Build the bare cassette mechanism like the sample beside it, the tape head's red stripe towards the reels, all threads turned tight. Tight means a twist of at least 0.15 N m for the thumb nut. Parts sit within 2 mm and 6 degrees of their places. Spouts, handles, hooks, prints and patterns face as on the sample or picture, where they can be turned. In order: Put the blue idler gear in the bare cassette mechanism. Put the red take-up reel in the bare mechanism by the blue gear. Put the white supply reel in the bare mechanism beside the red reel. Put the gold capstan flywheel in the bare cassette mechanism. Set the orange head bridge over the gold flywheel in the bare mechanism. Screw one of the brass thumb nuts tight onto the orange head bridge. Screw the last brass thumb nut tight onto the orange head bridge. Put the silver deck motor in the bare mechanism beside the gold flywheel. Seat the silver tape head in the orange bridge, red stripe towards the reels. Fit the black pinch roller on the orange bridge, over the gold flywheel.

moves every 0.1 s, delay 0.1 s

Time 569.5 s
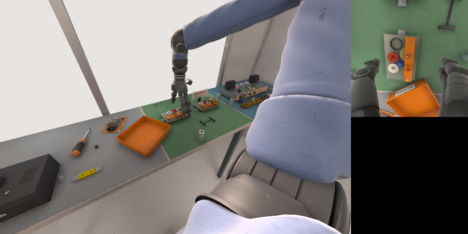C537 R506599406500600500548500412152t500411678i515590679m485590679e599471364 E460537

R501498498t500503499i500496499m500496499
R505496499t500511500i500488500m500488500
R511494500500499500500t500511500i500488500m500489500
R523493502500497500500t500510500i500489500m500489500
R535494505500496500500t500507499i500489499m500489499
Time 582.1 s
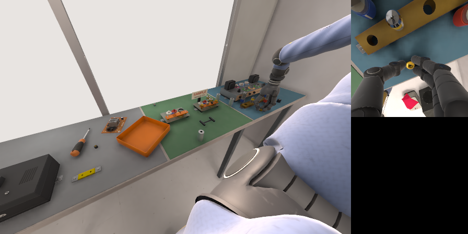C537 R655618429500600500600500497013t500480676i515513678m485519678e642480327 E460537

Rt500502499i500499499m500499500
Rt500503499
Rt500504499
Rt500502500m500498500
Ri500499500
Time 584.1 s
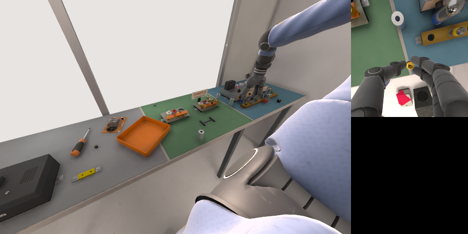C537 R618599422501600501597499523011t500481676i515511678m485519678e633464319 E460537

R436499487500482501500
R436499486500482501500
R437499486500482501500
R437499487500482501500
R436499487499482501500
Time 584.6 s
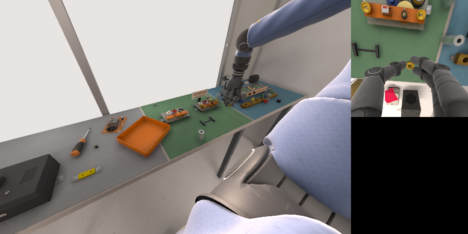C537 R584599416501600501584499554011t500481676i515511678m485519678e626460324 E460537

R436498487499482501500
R436498488500482501500
R436499487500482501500e487507526
R436499487500482502500e494517531
R436499487499481502500e487512531
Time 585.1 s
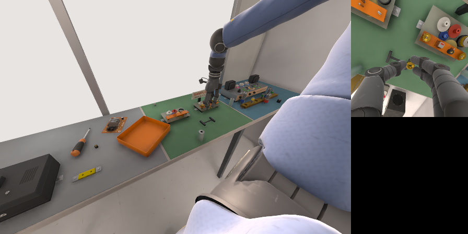C537 R550599409501600501562499579011t500481676i515511678m485519678e616458334 E460537

R436499487499482501500
R435499487500482501500e469502530
R435498487500482501500e475510533
R438499487500482501500e470507530
R441500488499483501500e468507529
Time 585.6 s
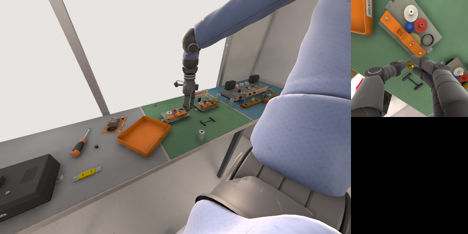C537 R516599402501600501532499595011t500481676i515511678m485519678e602459350 E460537

R446500489499485502500e472511528
R453501490500487502500e474509524
R463502492500490501500e480510521
R471503494500492501500e487515521
R482504497500495501500e494514516
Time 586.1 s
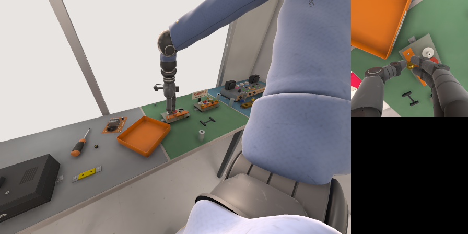C537 R492600397501600500508500600011t500481676i515511678m485519678e584461363 E460537

R491503498500497501500
R497502498
R499501498
R499501498
hold
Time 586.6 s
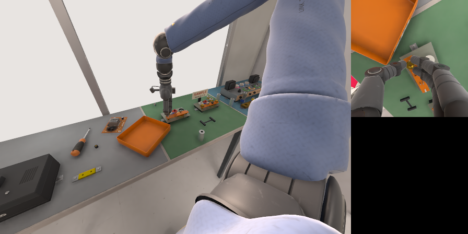C537 R488602397500600500504500600011t500481676i515511678m485519678e581464367 E460537

R500499499
hold
hold
hold
R500502498
R500505497
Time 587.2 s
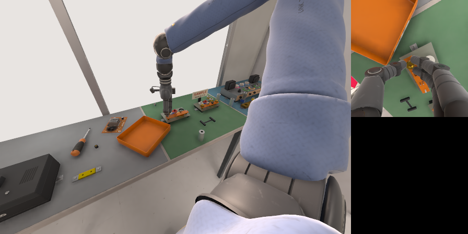C537 R488602397500600500504500600011t500481676i515511678m485519678e581465367 E460537

R500506498
R500505499
R500504499
R500503498
R500501499t500503499i500499500m500498500
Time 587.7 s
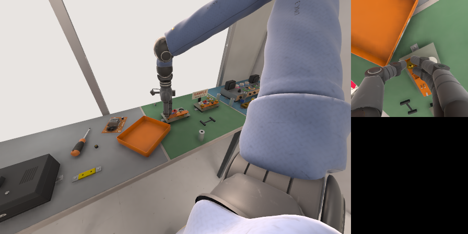C537 R488606397500600500504500600011t500481676i515511678m485518677e580466368 E460537

R500501499
hold
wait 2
R500500499500516500500t500505498i500497499m500496499
R500500500500532500500
R500500500500543501500t500505498m500495498
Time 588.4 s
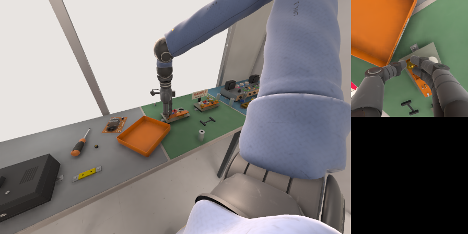C537 R488606397500600500513500599010t500482676i515510678m485518678e580466369 E460537

R500500500500548501500i500497499e507513508
R500500500500550500500
R500500500501550500500e505513509
R500499500501550500500
R501499500500550500500
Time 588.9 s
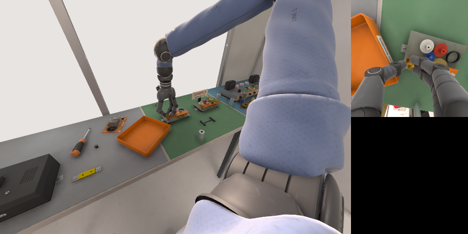C537 R488606398500600500583500556009t500482676i515510678m485518677e583471372 E460537

R501500499500550500500
R501500499501550500500e507512507
R502499499501550500500
R502499499500550500500
R501499498500550500500
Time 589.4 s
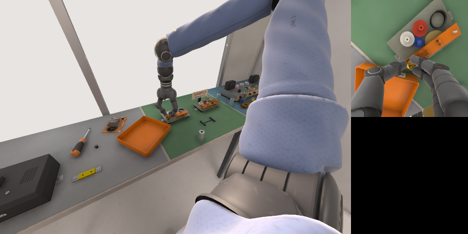C537 R488607398500600500595500468009t500482676i515510678m485518677e586476374 E460537

R501500498501550500500e506512506
R501499498501550500500
R501499498500550500500
R501499497500549500500
R501499497501548500500e506511506
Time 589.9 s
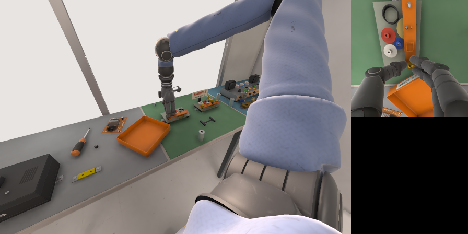C537 R489606398500600500531500405009t500482676i515510678m485518677e588479376 E460537

R500499497501548500500
R500500497500548501500
R500499497500547501500
R499499497500547500500e503509504
R499499498500548500500
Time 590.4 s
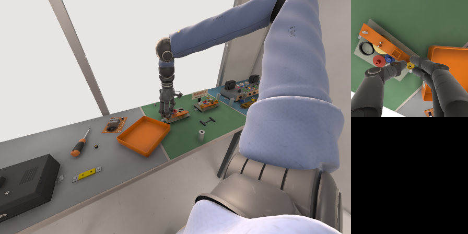C537 R489607397499600500446500416009t500482676i515510678m485518677e591483378 E460537

R499499498500548500500
R499499498501548500500e502508505
R498499498501547500500
R498499498500547500500
R498499498500548501500
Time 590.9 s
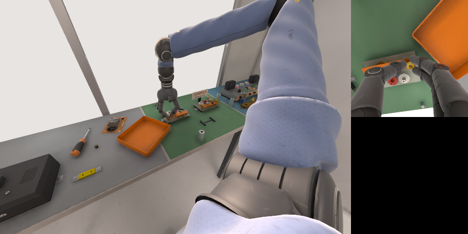C537 R489607396500600500401500488009t500482676i515510678m485518677e591486379 E460537

R498499499501548501500e504510504
R499499499501548500500
R499499499500548500500
R498499499500545500500t500502499i500499499m500498499e502508504
R499499500500541500500t500499500i500501500m500501500
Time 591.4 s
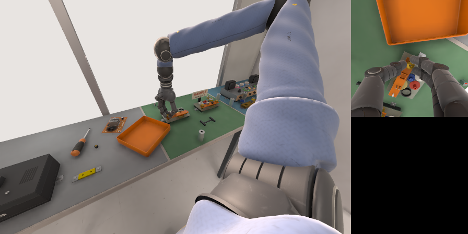C537 R488606396500600500428500569009t500482676i515509678m485518677e591488381 E460537

R499499500501529500500t500498500i500502500m500502500
R500499499501514500500t500497500i500503500m500503500
R500499498i500503500
Rm500499500
Rt500501500
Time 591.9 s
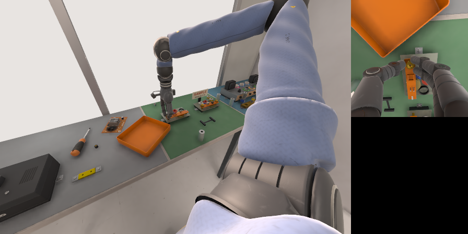C537 R488606396500600500464500593015t500478676i515512677m485521677e591489381 E460537

R500499499500490500500t500502500i500502501
R501498499500474500500e501493496
R502497499500462500500
R503497499500456500500i500499500
R502498500500453500500
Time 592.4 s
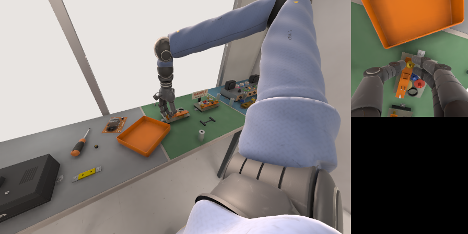C537 R489606396500600500430500571014t500480676i515515678m485519677e591487380 E460537

R502498500500452500500i500498499e501500499
R501498500500453499500
R500499500500453499500
R500499500500452499500i500496498
R500499499500452500500i500495498e500498498
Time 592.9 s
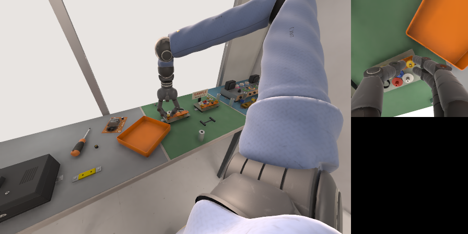C537 R489606397500600500400500491015t500480676i515516678m485519677e590484378 E460537

R500498500500453500500
R500499500500453500500i500495498
R499499500500452499500e497497500
R499499500500451499500i500495498
R499499500500451499500i500495499
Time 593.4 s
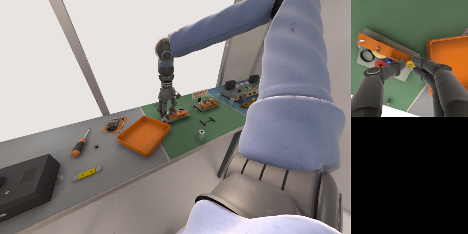C537 R489606398500600500444500417014t500480676i515515678m485519677e589481377 E460537

R499498499500450500500i500494499
R499498499500450500500
R499499499500450500500i500494498e497496498
R498499499500451500500
R497499499500451500500
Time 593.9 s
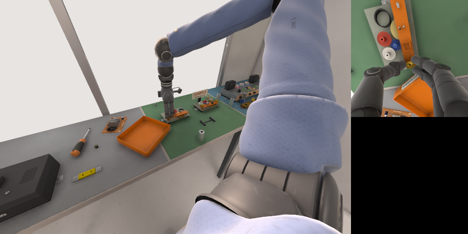C537 R489606398500600500532500405013t500480676i515513678m485519677e587477375 E460537

R498498499500450500500e496495498
R498498498500450500500
R498499498500451500500
R498499497500451500500
R498498497500450500500e497496497
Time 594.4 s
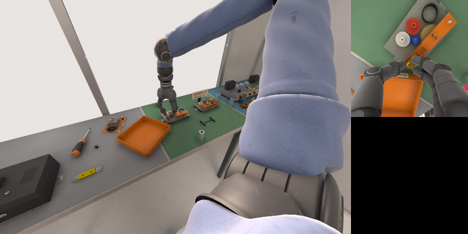C537 R488607398500600500595500468013t500480676i515513678m485519677e584472372 E460537

R499498497500450500500
R499499497500450500500
R499499497500450500500
R500499496499451500500
R500498496499451500500e498496498
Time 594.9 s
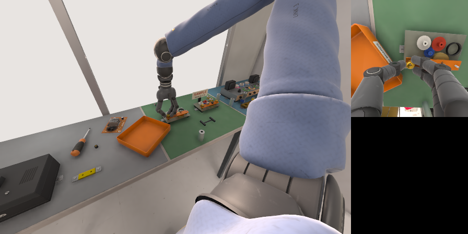C537 R488606397500600500583500556013t500480676i515513678m485519677e581467369 E460537

R501499497500450500500i500496498e498496497
R501499497500452500500t500504501i500499500m500497501e503505503
R501499497500457500500t500499501i500501501e508513508
R501500498500468500500m500500501
R501500498500483499500t500502499i500497499m500499499
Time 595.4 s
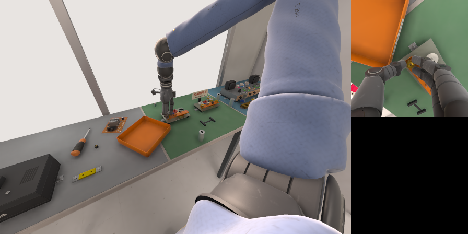C537 R488606397499600500513500599013t500480677i515514678m485517678e582467369 E460537

Rt500507497i500495498m500497498
Rt500509497i500493498m500495498
Rt500507497i500493497
R500499499500508501500t500506498
R500499499500523501500e506510506
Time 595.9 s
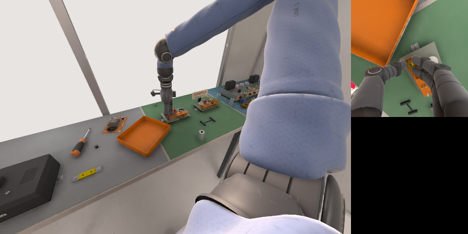C537 R488607396500600500505500600010t500482676i515514678m485517678e581467369 E460537

R499499499500536500500i500494498m500495498
R499499499500544500500
R499499499500548500500e505512507
R499499499500550500500
R499498499501550500500
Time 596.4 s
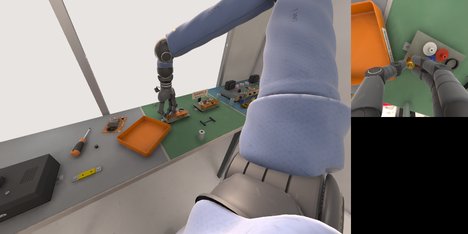C537 R488607397500600500571500571010t500482676i515514678m485517677e583470371 E460537

R499498499501550500500e505511507
R499499500501549500500
R500499500500549500500
R500498499500550501500
R500499499501550501500e507512507
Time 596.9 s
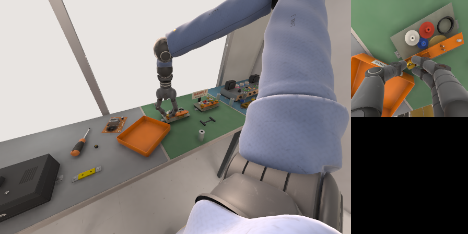C537 R488606397500600500599500487010t500482676i515514678m485517677e585474374 E460537

R500499499501549500500
R500498500500549500500
R500498499500550500500e506512506
R500499499500550500500e509520510
R501499499501550500500
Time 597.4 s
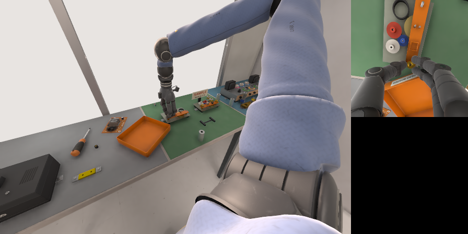C537 R488607398500600500549500413010t500482676i515514678m485517677e587479376 E460537

R501498499501549500500e507513506
R500498499501549500500
R500499499500550501500
R500498498500550501500e506510504
R500498498500549500500
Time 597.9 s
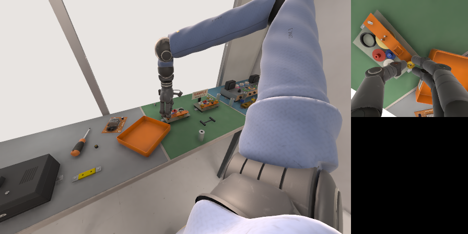C537 R489607398500600500461500408010t500482676i515514678m485517677e590485379 E460537

R500499499501548500500
R500498498501548500500e505510504
R500498498501548500500
R500499499500548500500
R500498498500548501500
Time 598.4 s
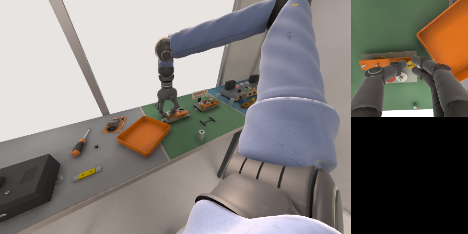C537 R489607397500600500404500473010t500482676i515513678m485517677e591488380 E460537

R500499498501547501500e505510503
R500499498501547500500
R499498498500548500500
R499498498500548500500e503508504
R499499499501546500500t500504498i500496498m500497499e501503502
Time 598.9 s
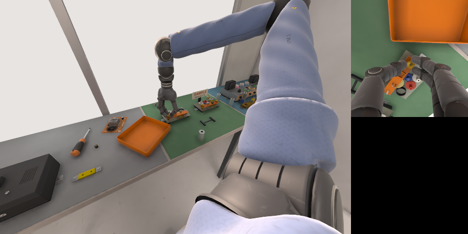C537 R489606396500600500418500557010t500482676i515513678m485517677e592490381 E460537

R500499499501543500500t500501500i500499500m500499500e498492496
R500498498500536500500t500499500i500501500m500501500
R500498498500520500500t500498500i500503500m500503500
Rt500497500i500503500m500503500
Rt500498500
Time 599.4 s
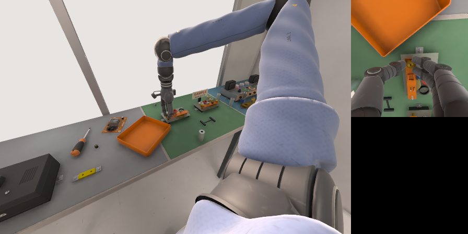C537 R489606396500600500464500593014t500480676i515515678m485519677e591488381 E460537

Rm500501500
R500498499500495500500m500499500
R500498499500481500500
R501498499500467500500e500493496
R501498499500458500500m500499500
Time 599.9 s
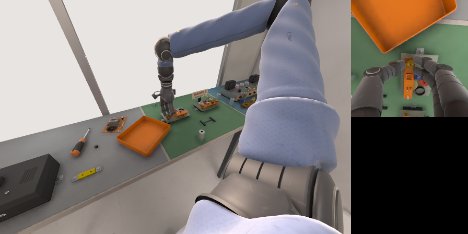C537 R489606396500600500447500585017t500479676i515517678m485519677e591488380 E460537

R500498499500454500500
R501498500500453500500
R501498500500452500500
R500498500500452500500
R500498499500453499500
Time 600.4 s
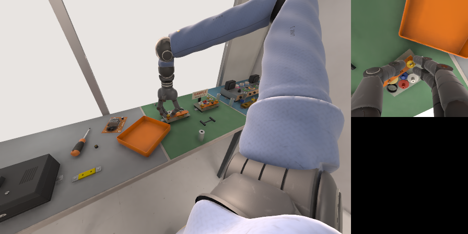C537 R489606397500600500401500515017t500479676i515518678m485519677e591483377 E460537

R500499499500453499500
R499499500500452500500
R499498500500452500500e499498499
R500498500500452500500
R499499500500452500500
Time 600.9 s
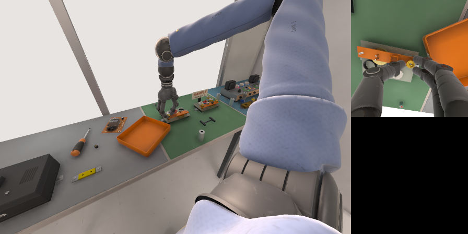C537 R489606397500600500425500433017t500479676i515518678m485519677e589479376 E460537

R499498499500451500500i500501500
R499498499500451499500
R498498499500451499500i500502500e496496499
R498499499500450500500
R499499499500450500500m500501500
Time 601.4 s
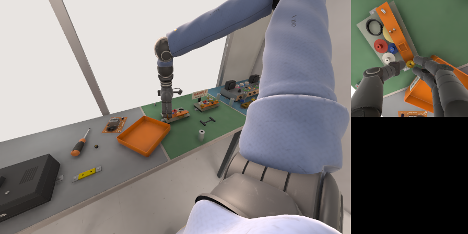C537 R489606398500600500507500400017t500479676i515519678m485519677e586475374 E460537

R499498498500451500500
R499498497500451500500i500501500
R499499498500450500500
R499499498500450500500m500501500
R499498498500451500500e496495498
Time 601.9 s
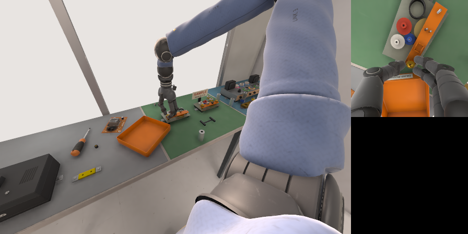C537 R488606398500600500584500445019t500479676i515520678m485520677e583470371 E460537

R499498497500451500500
R500499497500451499500t500499500
R500499497500450499500
R500498498500450500500
R500498498499451500500e499497497
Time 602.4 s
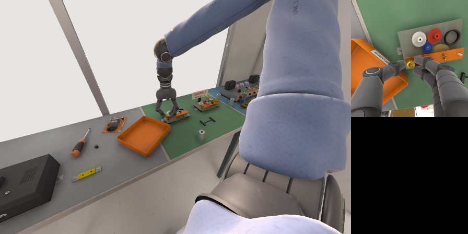C537 R488607397500600500594500533020t500478676i515521678m485520678e580466368 E460537

R500498498499451500500
R501498498500451500500
R501498498500451500500t500504500i500495499m500497500e499497498
R501499498500455500500t500505500e507510507
R501501499500462500500i500495500m500496501e507512509
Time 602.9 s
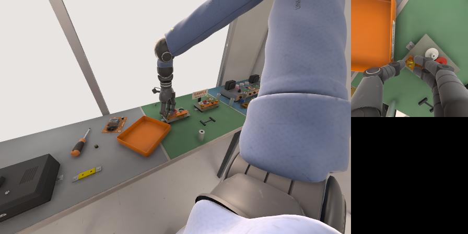C537 R488606397500600500532500595016t500480676i515518678m485519678e578462366 E460537

R501501499500477500500t500505500i500496500m500496500
R500499498t500501500i500501500m500501500
R500499498500499500500t500505498i500499499m500499499
R500499499t500507497i500496498m500496498
Rt500507497i500494498m500494498
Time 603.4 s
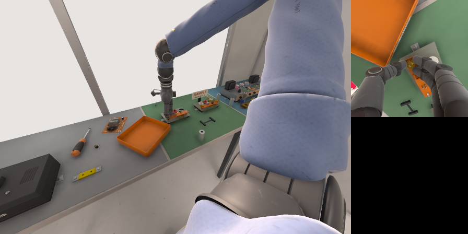C537 R489607396500600500505500600012t500482677i515517678m485518678e580464367 E460537

R500499499500503500500t500507497i500494498
R500499499500516500500
R499498499501531500500t500506498i500496499m500496499
R499498499501542500500t500505498i500497499m500497499
R499499500500547500500t500506498m500496499e505512508
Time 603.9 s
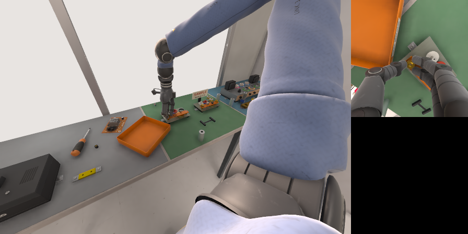C537 R488607396500600500535500594011t500482676i515515678m485517678e580465368 E460537

R499499500500549500500t500507498i500496499
R499498500501550500500m500494498
R499498500501549500500t500508497m500495498
R500499500500549500500i500496498e506513509
R500499500500550500500
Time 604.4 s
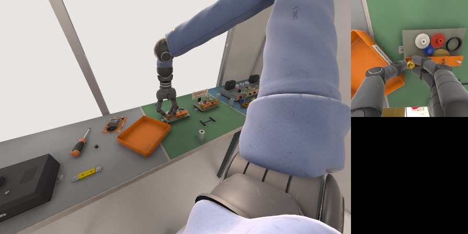C537 R488606397500600500595500530011t500483676i515515678m485517678e582469370 E460537

R500499500501550500500
R500498500501549500500
R501498499501549500500
R501499499501550500500e507513507
R501499499500550500500
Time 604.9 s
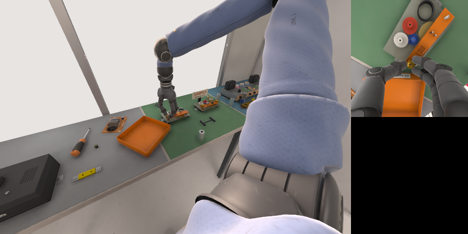C537 R488607398500600500582500443010t500483676i515515677m485517678e585474373 E460537

R501498499500549500500
R501498499501549500500
R501499499501550500500
R501498499500550501500e508514507
R501498498500549501500e510521511
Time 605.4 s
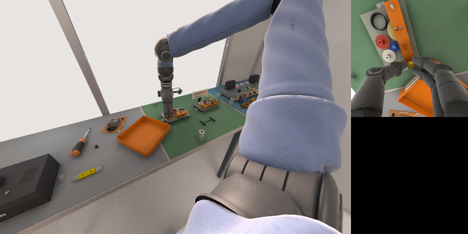C537 R489607398500600500504500400010t500483676i515515677m485517678e587478375 E460537

R501499498500549500500
R501499498500550500500e504512506
R500498498501549500500
R500498498501548500500
R500499498500548500500e504510504
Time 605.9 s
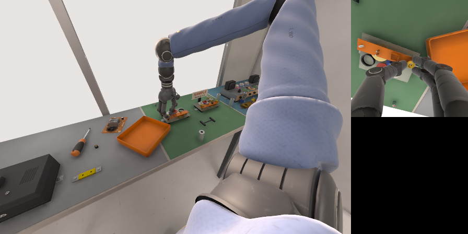C537 R489607398500600500424500436010t500483676i515515677m485517677e590485378 E460537

R500499498500548500500
R500498498500547500500
R499498498501547500500e504509505
R499499498501548501500
R499499498501548501500
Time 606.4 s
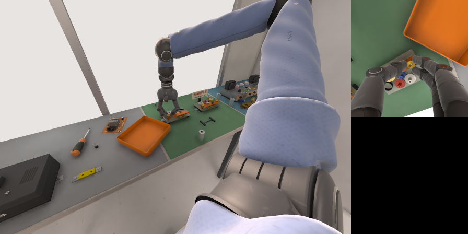C537 R489607397500600500402500518010t500483676i515515677m485517677e591488380 E460537

R499498498500548500500
R499498499500547500500t500506498i500496499
R499499499500544500500t500502499i500498499m500498499e499495497
R499499499501540500500t500499500i500501500m500501500
R499498499501527500500t500498500i500502500m500502500
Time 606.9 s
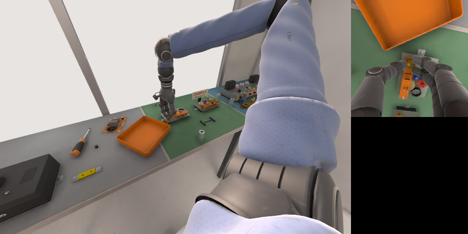C537 R489607396500600500449500586011t500482676i515515677m485517677e591488380 E460537

Rt500498500i500503500m500503500
hold
Rm500501500
hold
R500498498500487500500m500499500
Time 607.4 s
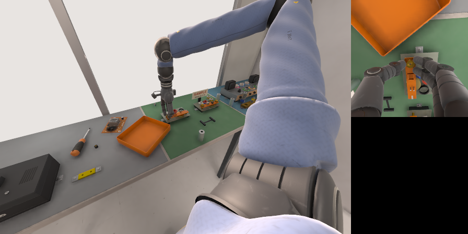C537 R489607396500600500463500593016t500480677i515518677m485519677e591487380 E460537

R501498499500471500500
R501498499500461500500t500499500e498488494
R501498499500456500500i500501500m500501500
R500497499500453500500t500499500
R501498500500452500500t500499500i500501501m500501501
